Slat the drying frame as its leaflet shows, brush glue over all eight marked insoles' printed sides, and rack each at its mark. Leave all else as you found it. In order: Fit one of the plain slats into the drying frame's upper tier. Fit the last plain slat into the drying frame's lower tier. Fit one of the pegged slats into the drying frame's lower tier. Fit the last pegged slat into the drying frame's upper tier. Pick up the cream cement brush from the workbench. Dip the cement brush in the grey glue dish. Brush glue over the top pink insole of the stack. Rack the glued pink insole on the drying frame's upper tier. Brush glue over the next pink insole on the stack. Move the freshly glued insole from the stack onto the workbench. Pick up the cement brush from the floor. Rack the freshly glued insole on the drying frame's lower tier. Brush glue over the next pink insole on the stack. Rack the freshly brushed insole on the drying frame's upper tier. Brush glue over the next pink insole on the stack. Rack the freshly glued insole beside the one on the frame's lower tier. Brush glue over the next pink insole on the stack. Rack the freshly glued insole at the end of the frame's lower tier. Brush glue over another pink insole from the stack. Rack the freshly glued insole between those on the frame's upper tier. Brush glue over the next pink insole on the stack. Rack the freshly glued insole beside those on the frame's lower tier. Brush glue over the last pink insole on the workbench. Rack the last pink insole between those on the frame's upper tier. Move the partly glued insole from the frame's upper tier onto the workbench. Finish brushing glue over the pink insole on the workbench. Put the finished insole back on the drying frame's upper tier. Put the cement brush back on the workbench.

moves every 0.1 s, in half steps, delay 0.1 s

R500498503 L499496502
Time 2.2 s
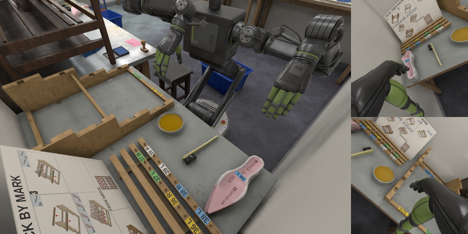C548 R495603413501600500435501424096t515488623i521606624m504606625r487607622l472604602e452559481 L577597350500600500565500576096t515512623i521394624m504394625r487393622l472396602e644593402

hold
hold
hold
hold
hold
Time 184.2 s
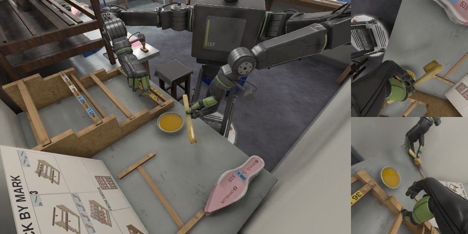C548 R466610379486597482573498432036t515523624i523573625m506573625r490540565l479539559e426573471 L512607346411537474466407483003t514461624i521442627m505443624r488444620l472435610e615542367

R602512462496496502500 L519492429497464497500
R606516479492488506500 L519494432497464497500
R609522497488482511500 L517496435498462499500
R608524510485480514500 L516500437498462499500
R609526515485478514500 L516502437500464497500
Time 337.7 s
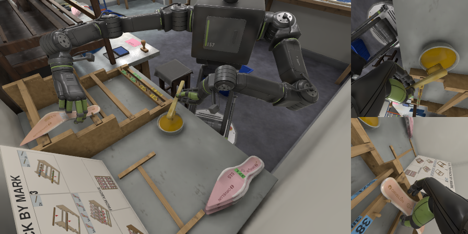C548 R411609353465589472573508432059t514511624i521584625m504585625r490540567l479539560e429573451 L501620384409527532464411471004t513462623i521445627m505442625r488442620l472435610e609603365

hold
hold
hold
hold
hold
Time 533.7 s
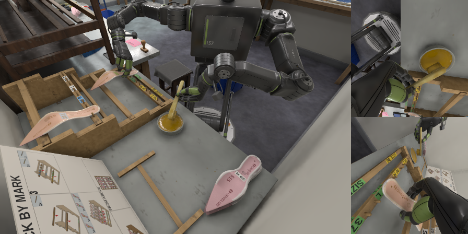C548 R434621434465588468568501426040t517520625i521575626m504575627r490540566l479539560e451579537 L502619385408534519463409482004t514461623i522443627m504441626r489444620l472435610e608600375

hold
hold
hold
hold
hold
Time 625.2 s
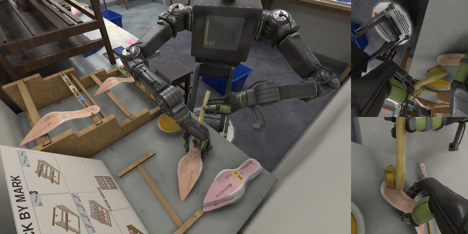C548 R515643335491591459598501480042t517516625i522573626m505573626r490540566l478539559e454595418 L528623368404521517474416453003t512461623i521444627m504442626r488443621l472435610e635602380

hold
hold
hold
hold
hold
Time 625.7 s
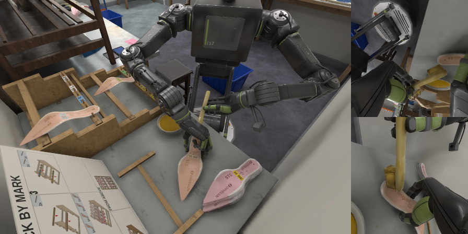C548 R515643335491591459598501480042t517516625i522573626m505573626r490540566l478539559e454595418 L528623368404521517474416453003t512461623i521444627m504442626r488443621l472435610e635602380

hold
hold
hold
hold
hold
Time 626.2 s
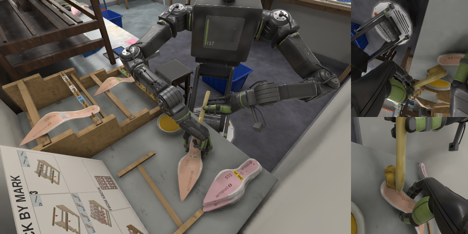C548 R515643335491591459598501480042t517516625i522573626m505573626r490540566l478539559e454595418 L528623368404521517474416453003t512461623i521444627m504442626r488443621l472435610e635602380

hold
hold
hold
hold
hold
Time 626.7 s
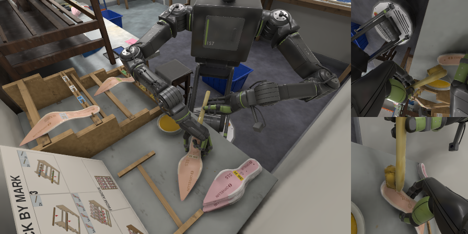C548 R515643335491591459598501480042t517516625i522573626m505573626r490540566l478539559e454595418 L528623368404521517474416453003t512461623i521444627m504442626r488443621l472435610e635602380

hold
hold
hold
hold
hold
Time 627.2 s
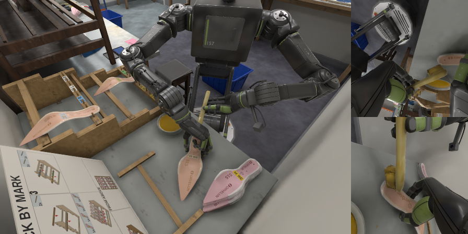C548 R515643335491591459598501480042t517516625i522573626m505573626r490540566l478539559e454595418 L528623368404521517474416453003t512461623i521444627m504442626r488443621l472435610e635602380

L511490518495498496500
L521482534494496492500
L523474541495496493500
R500494503 L514472539497500497500
R497482500 L488480529494502498500
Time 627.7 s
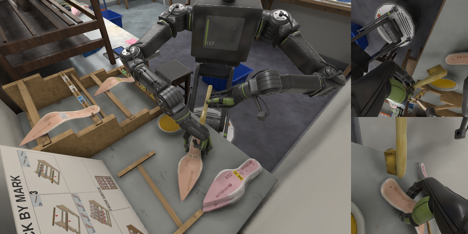C548 R516642335491591459598501480042t517516625i522573626m505573626r490540566l478539559e454595418 L532618376404525514471415456003t512461623i521444627m504442626r488443621l472435610e640599381

R490462496 L458490521488504495500
R475436492 L425494522484508491500
R461418490498502499500 L404494528478510489500
R443416498497506500500e475454510 L399496531476510487500
R428422509496512502500 L407502530476508487500
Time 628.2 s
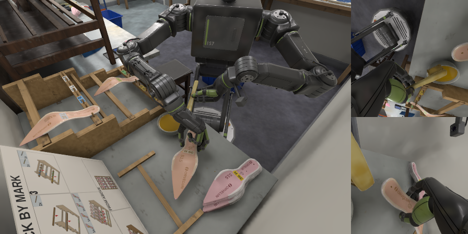C548 R507626332490591459598501478042t517516625i522573626m505573626r490540566l478539559e451587419 L512617382408535516462412472003t512461623i521444627m504442626r488443621l472435610e619594374

R418430518496518502500 L435526523482504493500
R414440523496520502500 L468550512491502498500
R414444523496520502500 L490556505
R414444523496522502500 L500546500e500518506
R414444523495522503500 L504526501
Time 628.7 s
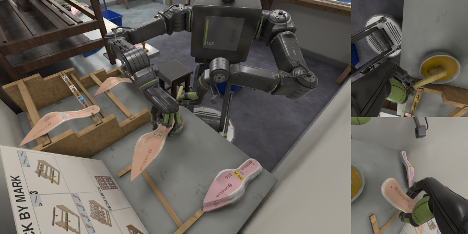C548 R482609338481589458592500460042t517516625i522573626m505573626r490540566l478539559e439579432 L502629385410540515457412481003t512461623i521444627m504442626r488443621l472435610e609597374

R414444523495520503500 L504502501498500499500
R412446524496520502500 L503474503
R410446527496520502500e475478544 L502452501
R410456533497518503500e478480547 L502446501e495484496
R409466540499516502500e478488550 L503452503e494478495
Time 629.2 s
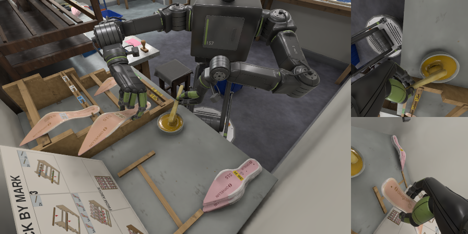C548 R457596344471586458583500444042t517516625i522573626m505573626r490540566l478539559e431574445 L502622385410541515457412481003t512461623i521444627m504442626r488443621l472435610e608593373

R410478549500512500500e478496558 L503472503
R410486557500508500500
R412494561502506501500
R415498561503506500500
R414500563503506500500
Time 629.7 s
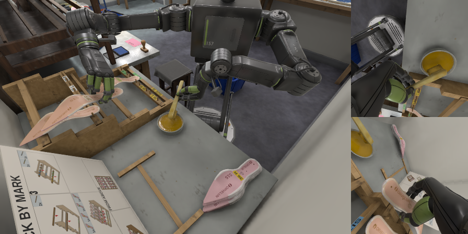C548 R431593360468587461578500437042t517516625i522573626m505573626r490540566l478539559e426574461 L502619385410541515457412481003t512461623i521444627m504442626r488443621l472435610e608591372

R414502563503504500500
R414500563503504500500
R415500561503504500500
R414500563503506500500
R414500563503506500500e500494527
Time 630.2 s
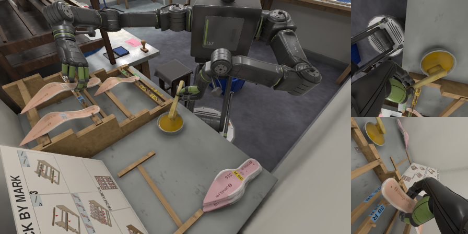C548 R407594376468588465575501434042t517516625i522573626m505573626r490540566l478539559e424575473 L502619385410541515457412481003t512461623i521444627m504442626r488443621l472435610e608591372

R414500563503504500500e500492521
R414500563503504500500e501494511
R414502563503506500500e500496503
R415502564e501496498
R419510565502504501500
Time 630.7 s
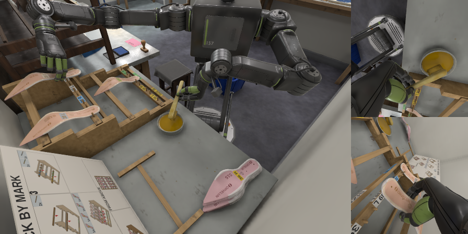C548 R382595394468589468572501431042t517516625i522573626m505573626r490540566l478539559e424573476 L502619385410541515457412481003t512461623i521444627m504442626r488443621l472435610e608591372

R424518563 L502496501
R440518551
R461512535502500501500
R483506520
hold
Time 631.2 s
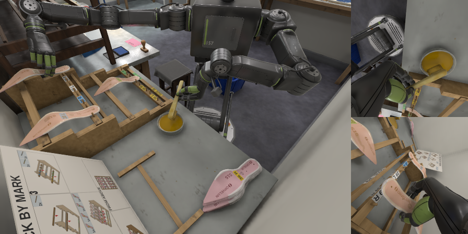C548 R368599405467589469572502430042t517516625i522573626m505573626r490540566l478539559e424572473 L502619385410541515457412481003t512461623i521444627m504442626r488443621l472435610e608591372

hold
hold
R502496501
hold
L503498500
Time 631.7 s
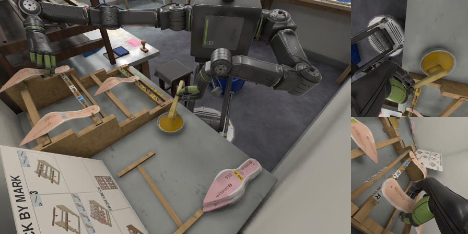C548 R367599405467589469572502430042t517516625i522573626m505573626r490540566l478539559e424572472 L502619385410541515457412481003t512461623i521444627m504442626r488443621l472435610e608591372

hold
L504496501
hold
hold
hold
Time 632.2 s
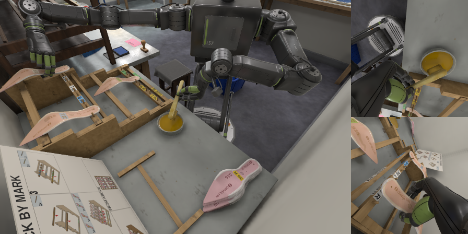C548 R367599405467589469572502430042t517516625i522573626m505573626r490540566l478539559e424572472 L502618385410541515457412481003t512461623i521444627m504442626r488443621l472435610e608591372

hold
hold
hold
hold
hold
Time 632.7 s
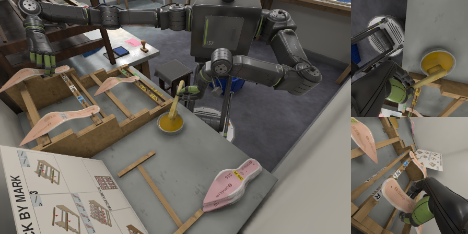C548 R367599405467589469572502430042t517516625i522573626m505573626r490540566l478539559e424572472 L502618385410541515457412481003t512461623i521444627m504442626r488443621l472435610e608591372

hold
hold
hold
hold
hold
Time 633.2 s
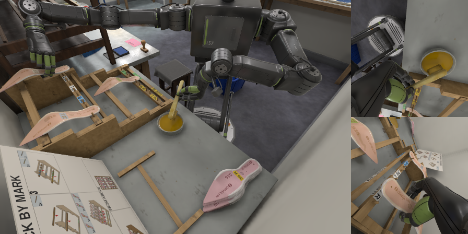C548 R367599405467589469572502430042t517516625i522573626m505573626r490540566l478539559e424572472 L502618385410541515457412481003t512461623i521444627m504442626r488443621l472435610e608591372

R506512502500502503500
R507530504500502506500
R509536505499502504500
R506532502
R503524503
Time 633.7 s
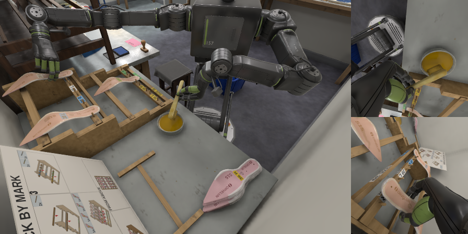C548 R368607406464588469570504429042t517516625i522573626m505573626r490540566l478539559e424575479 L502618385410541515457412481003t512461623i521444627m504442626r488443621l472435610e608591372

R504514501
R504506501
hold
hold
hold
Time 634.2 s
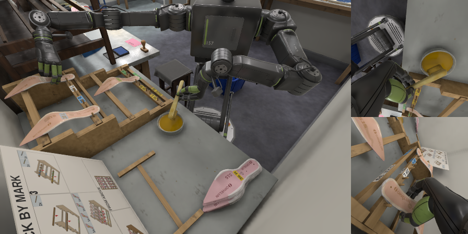C548 R368609406464588469571504429042t517516625i522573626m505573626r490540566l478539559e424576479 L502618385410541515457412481003t512461623i521444627m504442626r488443621l472435610e608591372

hold
hold
R504496501
hold
hold
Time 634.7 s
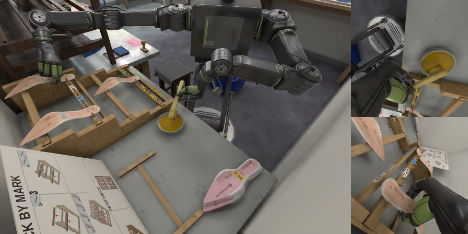C548 R368609406464588469571504429042t517516625i522573626m505573626r490540566l478539559e424576480 L502618385410541515457412481003t512461623i521444627m504442626r488443621l472435610e608591372

hold
Rt496490499i500511500m500510500
Rt496485499i500512500
Rt496483499i499513500m501510500
Rt498492500i500508500m500508500
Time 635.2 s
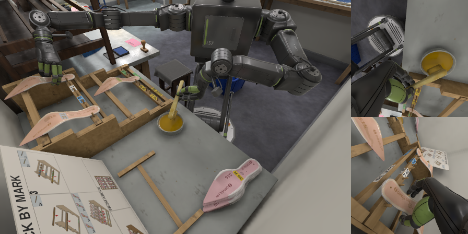C548 R368609406464588469571504429065t513504624i522584626m505583626r490540566l478539559e424576480 L502618385410541515457412481003t512461623i521444627m504442626r488443621l472435610e608591372

Rt500504500i500501500m500503499
Rt500509500i500498500m499500499
hold
Rt500505500
hold
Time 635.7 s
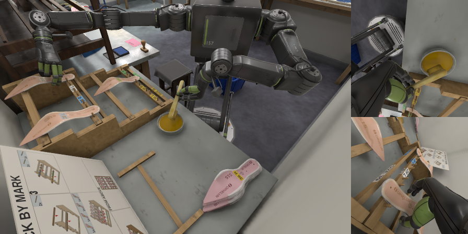C548 R368609406464588469571504429060t513510624i521585626m504585625r490540566l478539559e424576480 L502618385410541515457412481003t512461623i521444627m504442626r488443621l472435610e608591372

hold
hold
hold
hold
hold
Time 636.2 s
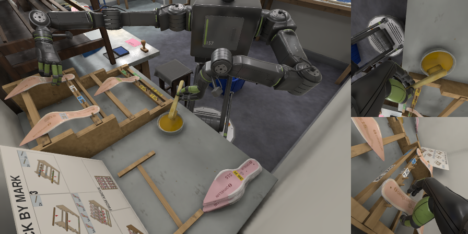C548 R368609406464588469571504429059t513511624i521585626m504585625r490540566l478539559e424576480 L502618385410541515457412481003t512461623i521444627m504442626r488443621l472435610e608591372

hold
hold
hold
hold
hold
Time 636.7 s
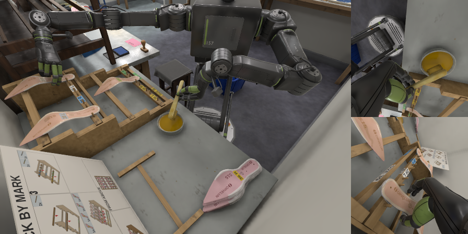C548 R368609406464588469571504429059t513511624i521585626m504585625r490540566l478539559e424576480 L502618385410541515457412481003t512461623i521444627m504442626r488443621l472435610e608591372

hold
hold
hold
hold
hold
